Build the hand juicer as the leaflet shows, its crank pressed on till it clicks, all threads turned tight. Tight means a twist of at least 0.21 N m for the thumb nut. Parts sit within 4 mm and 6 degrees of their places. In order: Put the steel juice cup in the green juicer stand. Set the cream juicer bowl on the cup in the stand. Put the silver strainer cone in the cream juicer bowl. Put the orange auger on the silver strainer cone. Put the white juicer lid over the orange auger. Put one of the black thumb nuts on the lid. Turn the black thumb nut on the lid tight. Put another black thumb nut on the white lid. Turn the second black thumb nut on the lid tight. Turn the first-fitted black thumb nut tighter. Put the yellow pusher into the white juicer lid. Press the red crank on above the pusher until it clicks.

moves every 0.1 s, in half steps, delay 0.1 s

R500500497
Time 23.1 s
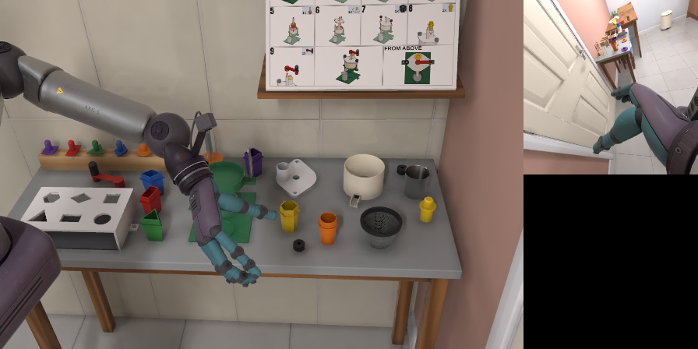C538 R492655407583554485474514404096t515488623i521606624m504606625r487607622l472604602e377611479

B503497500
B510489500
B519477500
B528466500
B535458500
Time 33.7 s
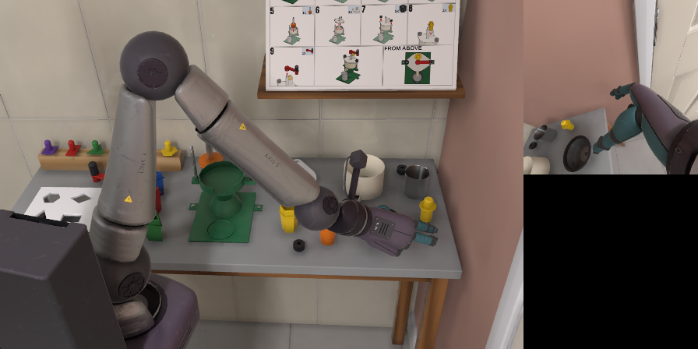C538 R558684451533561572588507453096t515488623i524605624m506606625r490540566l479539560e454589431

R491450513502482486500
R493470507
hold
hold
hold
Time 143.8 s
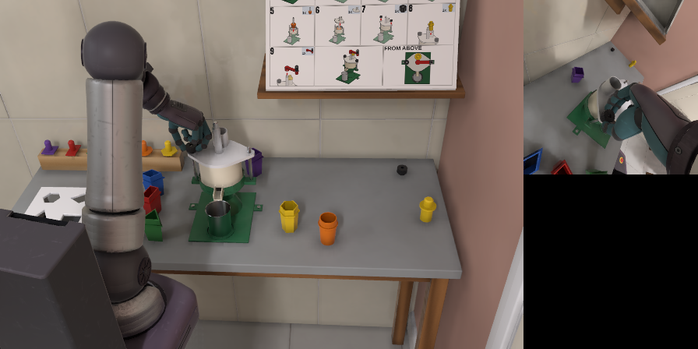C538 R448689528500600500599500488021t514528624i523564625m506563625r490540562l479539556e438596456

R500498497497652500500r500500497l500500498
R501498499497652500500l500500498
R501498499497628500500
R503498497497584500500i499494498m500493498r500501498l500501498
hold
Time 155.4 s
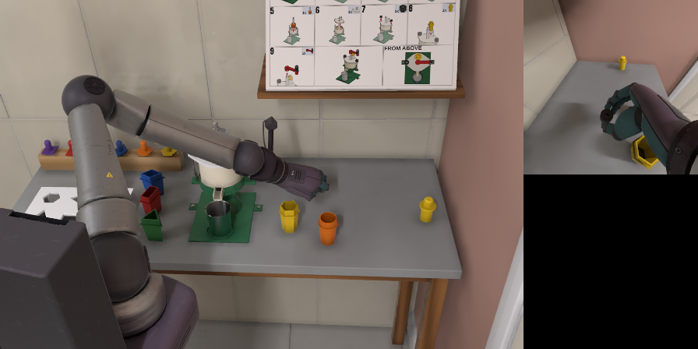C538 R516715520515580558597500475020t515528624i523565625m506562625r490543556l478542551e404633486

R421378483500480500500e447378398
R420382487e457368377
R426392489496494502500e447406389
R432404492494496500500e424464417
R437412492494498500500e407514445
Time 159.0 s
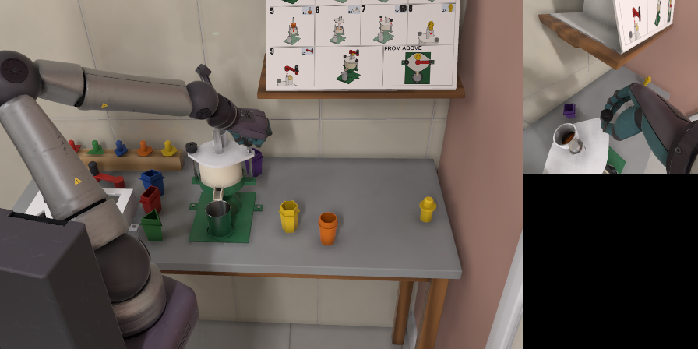C538 R483684524489591541597500525020t515528624i523565625m506562625r490543556l478542551e392603453

R501512496
R501512496
R503514497
R503514497
R503512497t501513497m500494498
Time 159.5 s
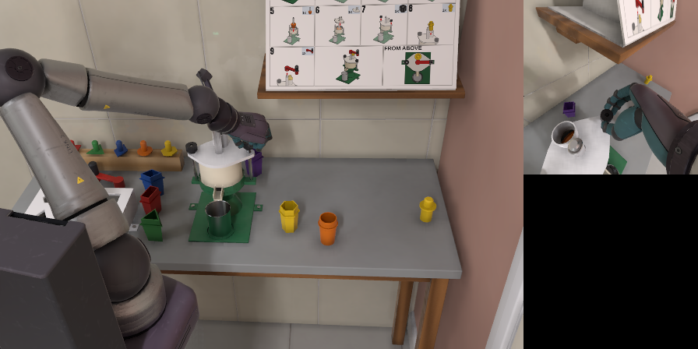C538 R483687524489591541597501525020t515528624i524564625m506561625r490543556l478542551e393603454

R500512497
R500510497
hold
hold
hold
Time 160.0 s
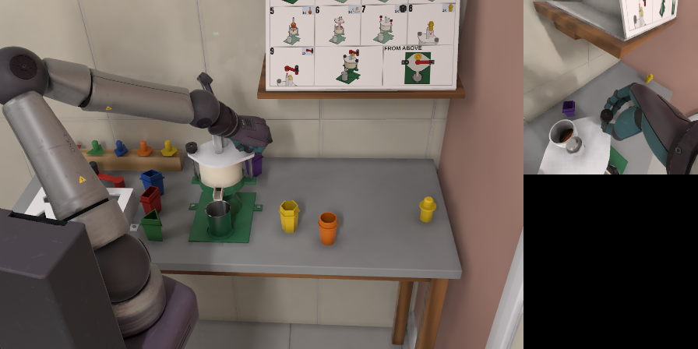C538 R483689523489591541597500525020t516527624i524564625m506561625r490543556l478542551e395602454

R501500499500500500500
hold
hold
R501500499
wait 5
R501502499t500507499i499497500m500497499
R501506499t499500500i500499500m500499500
R501504499496490499500t500498500i500502500m500502500
R500504500491478498500t500496500i500504500m500505500
R500500503486468495500t500496500i500505500
R503496503484462494500t500498500
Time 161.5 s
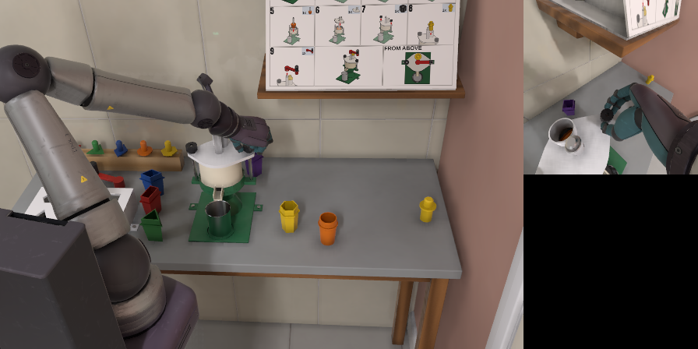C538 R483689524487592538595500531027t515524624i524567625m506565625r490543556l478542551e399600453

R503496503483458492500m500504500r500499502l500499501
R503496503484456491500m500504500r500498506l501498505
R501496501484456491500r500499505l500498504e539484495
R500496503485456489500r500499503l501498506
R499496501487456488500r500498504
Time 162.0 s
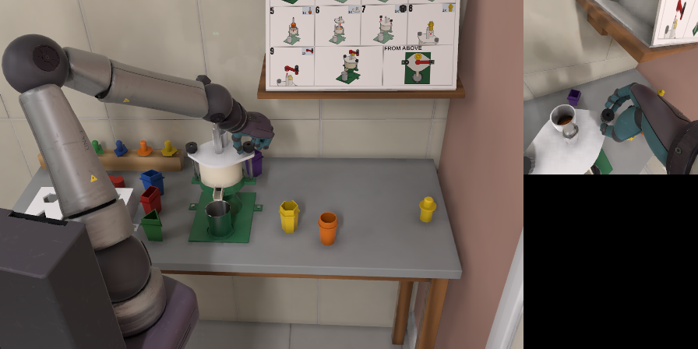C538 R483689524484596524584500555032t515523624i524570625m506570625r490541560l478540555e406597452

R500498503487458488500l501499504
R500498503488458486500
R499498501488458486500r500500502
R497498503491456486500e524494500
R497498503491456486500r500501501
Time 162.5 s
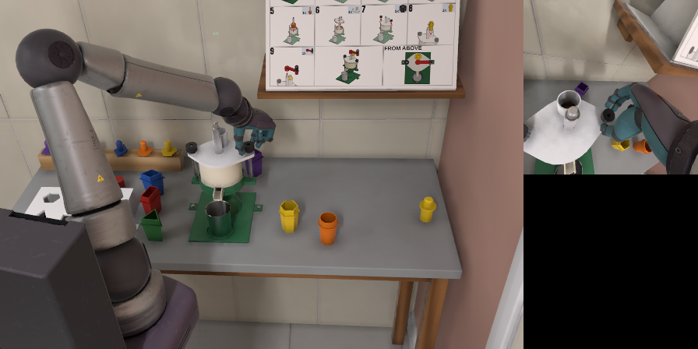C538 R483689524488599510564500577032t515523624i524570625m506570625r490539565l479539559e412594451

R497500503492456485500r500501501
R499500501492460485500t500505500i499495500m501496500
R497498500494464486500
R499498499495470487500t500505500i500495500m500496500
R499498499497478492500t499500500i500496500m500495500
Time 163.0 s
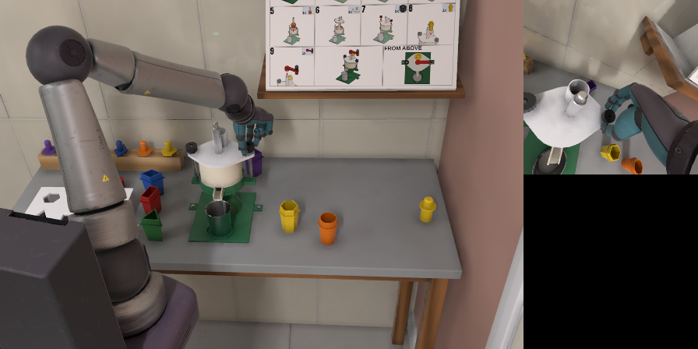C538 R483689525496600502539500592026t515525625i524566625m507567625r490540566l479539560e416593451

R501500499t500503499i500499500m500499500
Rt500508498i499498499m500498499r500500498l500501499
Rt501514496i499496498m500497498r500500497l501500497
Rt501515496i499495498m500496498
Ri499494498m500496498r500500497l501501497
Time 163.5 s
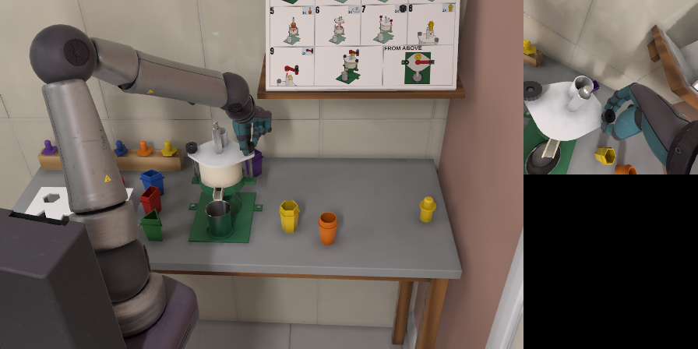C538 R482689525500600500530500595022t515527624i523564625m506564624r490540564l479539558e418593451

R501498499500520500500r500500497l501500497
R501500499500556500500e425528521
R501500499500590500500r500500497l500500498
R501500499499610499500l500500498e324618578
R501496499500618497500
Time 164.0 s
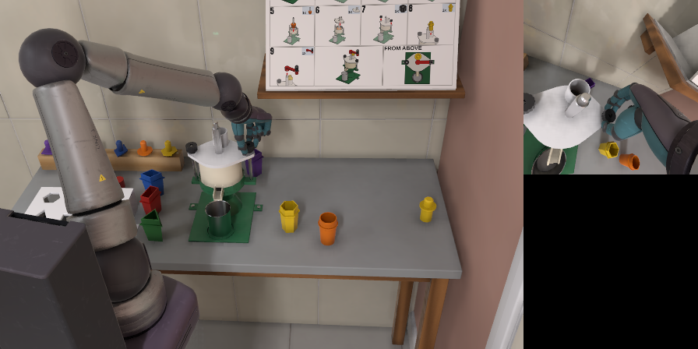C538 R482690525499600499551501586021t515528624i523563625m507564624r490540560l479539554e409596453

R500496500501626496500r500501498l500501498
R500496500501634496500e377718602
R500496500501642496500
R501496499500648497500m499495499r500501499l500501499e489680595
R501498499500652497500
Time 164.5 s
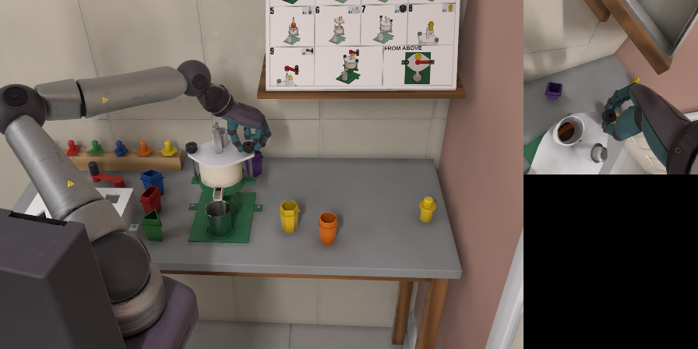C538 R482689525499600500598501518021t514528624i523563625m507565624r490541557l479540552e381632472

R503498497499654499500e579606588
R501498496497634497500t504512497r499501499l500501499
R501498496497590497500
R500498497t502507499i500496500m500496499r500501500
Rt500501500i500499500m500499500r501499501l500499501
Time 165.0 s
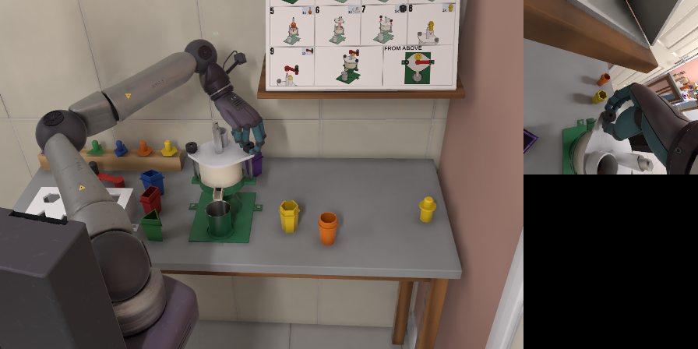C538 R483689525500600500573499432021t514529624i523564625m506565625r490542556l478542551e391652488

R501498499501484501500t499498500i500502500m500502500
R501498499500436503500t499498500m500503500
R501498499500392503500e419460443
R500498497500364500500i500501500
R501498496501354499500
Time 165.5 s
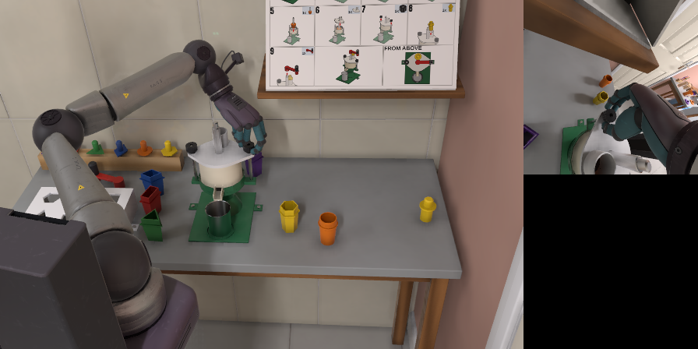C538 R483689525499600500585500447025t514527624i523566625m506568625r491541557l478541552e387650485

R501498496501354499500e473354408
R503500494500358497500
R503500494500366497500t501499500i500501500r499500503l501500501
R503502494501372499500e631296395
R503500494503374500500l500500502
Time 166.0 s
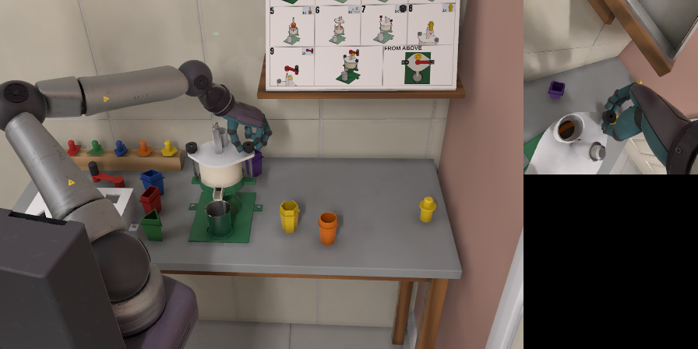C538 R482690525499600499587502549027t514525624i524567625m506568625r490541559l478541552e390613464

R501498496504374498500r500500501e692352402
R500492497506392497500i500496500m501495500r500499506l501498507
R499488499506426497500r500499506l501498506
R497490500504478498500i500496500m500495500
R499496499501538499500t501503500i500500499m500500499
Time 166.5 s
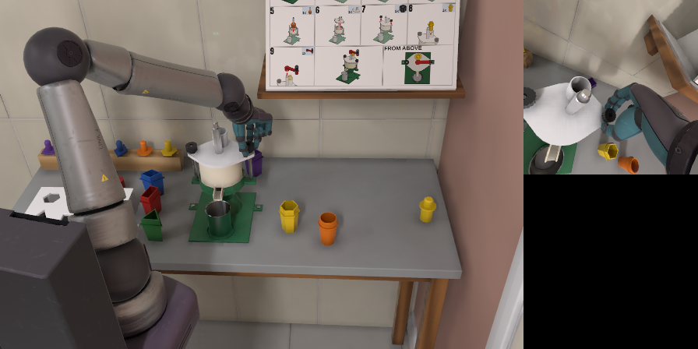C538 R483690525500600499534501594024t515525624i524565625m507564625r490540565l479539559e417593451

R500500497500584500500t501509498i499498499m500498498r500500498l500501499e379558544
R500498497500610500500t502514497i499496499m500496498r500500497l501500497
R500494500501620499500i499494499m500494498e311662595
R500492503501626496500t502512497i499493498r500500497l501501497
R500492503501630496500m499494498r500500497l501500497
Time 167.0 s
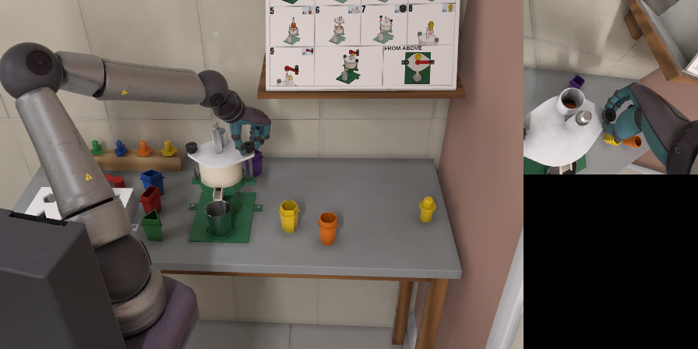C538 R483690524498600499575502567021t514528624i523564625m507564624r490540563l479539557e396606460

R500494500501636496500t503513497m499494498l500500498e427706596
R500494500500640497500r500500497l500500498
R501494499500642497500
R503494500500642497500m500493497r500501497l500501498e566604585
R501494499497612497500
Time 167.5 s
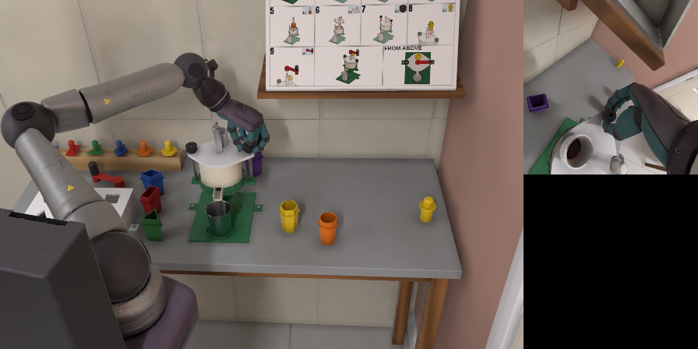C538 R482690525499600500596501472020t513529624i523564625m506565625r490540559l479540553e384647482

R501496499499570499500t504510498i499494499m500493498
Rt502505499i500497499m500497499r500500501
Rt500499500i500501500m500501500r500499501l500500501
R501496499499474501500t500497500i500502500m500502500
R503496500499428501500t500497500i500502500m500502500e453470463
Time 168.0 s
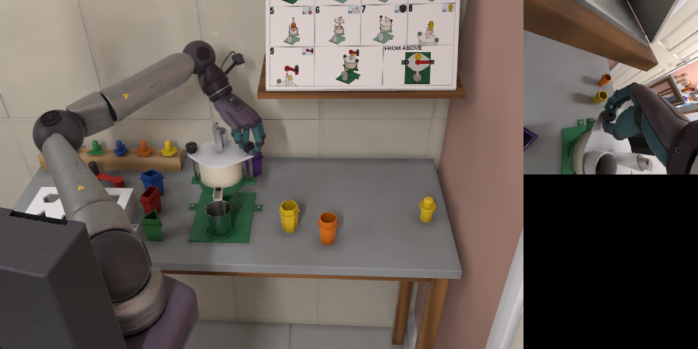C538 R482690525501600500578499437022t513529624i524565625m506566626r490540558l479540552e389651487

R501498499499390501500
R501498496500368500500e441410425
R501498496501362499500m500500499
R503500494501362499500
R503500494501366499500t500499500r500500501l500499501e563308404
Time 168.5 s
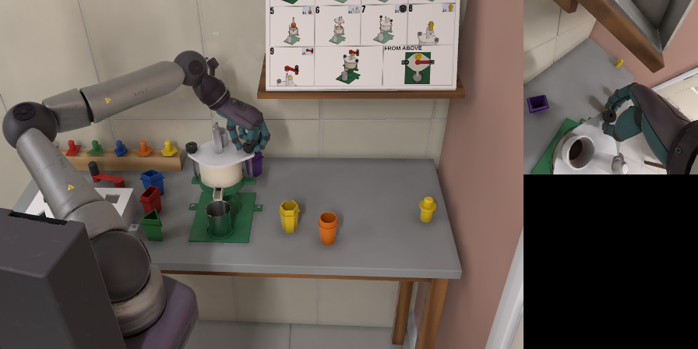C538 R482689526499600500600501509027t513526624i524567625m506568625r490540559l478540553e381631472

R503502494501370499500t501499500m500501500r500500502l501499502
R503502494501374499500
R501500496501376499500r500500502e692338396
R500494497504384498500t502504500i500496500m501496500r500501506l500500505
R500488500506414497500
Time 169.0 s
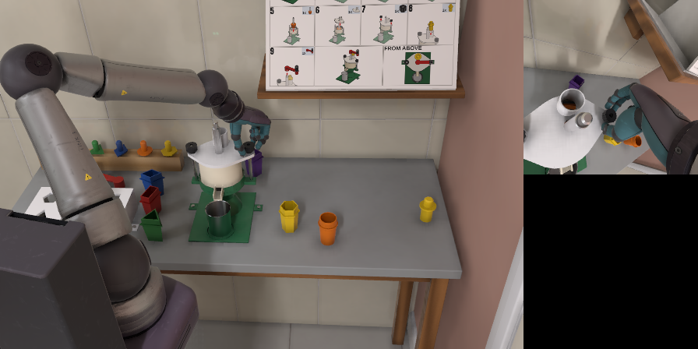C538 R483691525499600497556503583028t514525624i524567625m506569625r490540561l479539555e411596454

Rt501504500i500496500m500496500
Rt500501500i500499500m500501500
Rt500507498i499498499m500499499r500500499l500500499
Rt501513496i499495498m500496498r500500497l501500497
Rt501515496i499494498m500495498
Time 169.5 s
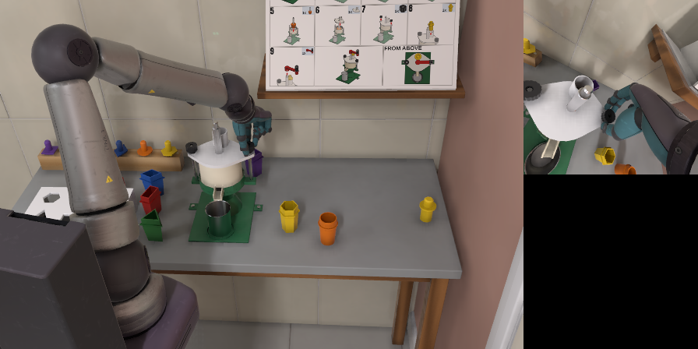C538 R483690525501600500530500595024t515526624i524564625m506565625r490541566l479539560e419592450

Rm500496499r500500497l501501497
Rr500500497l501500498
R501496499499522501500t502514497l500500498e471508508
R501498499499558501500r500500497l500500498e419530527
R501500499500592500500l500500498e360568556
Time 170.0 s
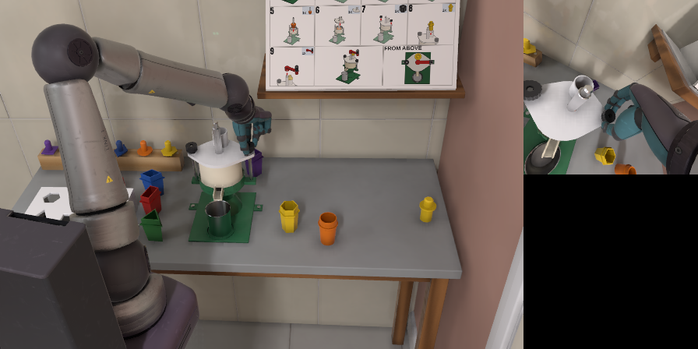C538 R483690525500600500532500595021t515527624i524563625m506563624r491540561l479540555e419593450

R501498499501612499500r499500497l500501498
R500496500503620497500e308668598
R500494500501626496500
R500494500501632496500m499496499r500501498l500501498
R500494500500638497500
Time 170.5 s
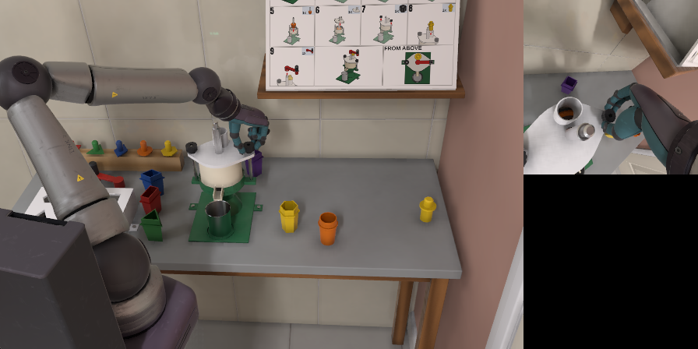C538 R483690525499600499586501552021t514528624i524563625m507564624r490540558l479541553e388614465

R500496500500642497500e487674591
R501496499500644497500m500495498r500502499
R501496499498642496500e568604583
R501496499497610497500
R501496499499568499500t503510498
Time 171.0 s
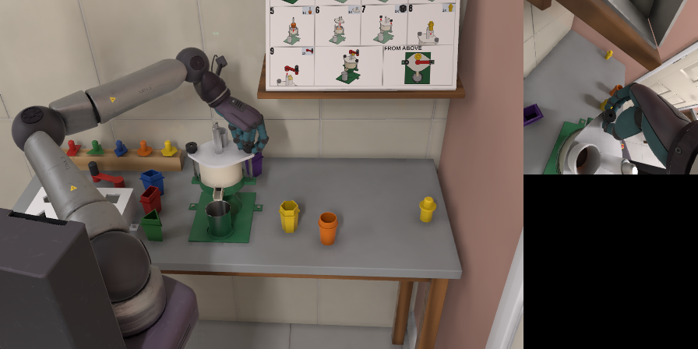C538 R483690525500600500588500453020t513529624i524564625m506565625r490543556l478541551e387649485

Rt501504499i500498499m500498499
R500496497500508500500t500499500i500501500m500501500
R501496499500468500500t500497500i500503500m500503500
R501498499500422500500t500497500m500503500e446470459
R500498497500386500500i500502500
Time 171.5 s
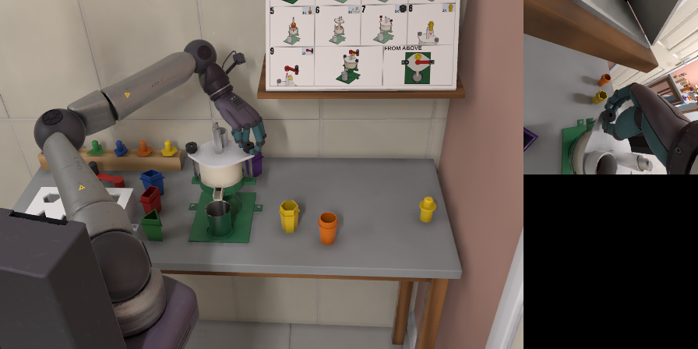C538 R483689525500600499579500439024t513527624i524566625m506567625r490543556l478541551e389650486

R500498494500368500500i500501500e440410424
R501498496501364499500t500499500r500499501
R503500494501364499500t501499500i500501500r500500503l501498503
R503500494501366499500t502499500r500499504l500498505
R503502494501370499500r500499503l500499504e624294394
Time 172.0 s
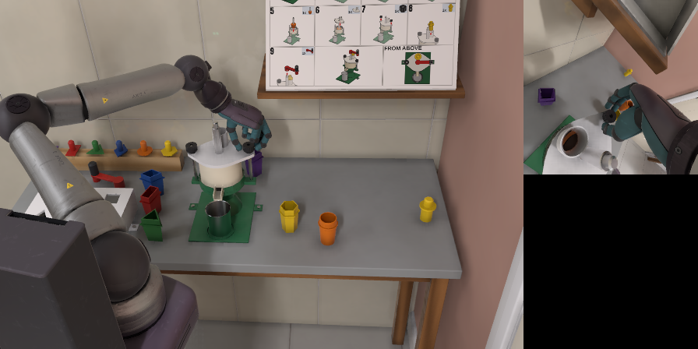C538 R482689525499600499596502528028t513525624i524568625m506569625r490542558l479540552e384622468

R501500496501374499500r500498506l500500502
R501498496504376498500i500501500l500500502e690346397
R500492497504386498500t500505500i500496500m501496500r500499505l501499504
R500488500506418497500
R500490500504462498500m500496500
